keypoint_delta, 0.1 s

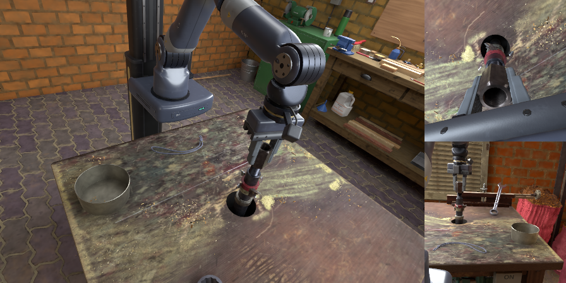R 171 347 396, 0 100 0, -95 0 -30, 35. Camera 529, 10 62 78, 99 -16 0

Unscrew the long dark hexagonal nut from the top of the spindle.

R500496500514499504485499496
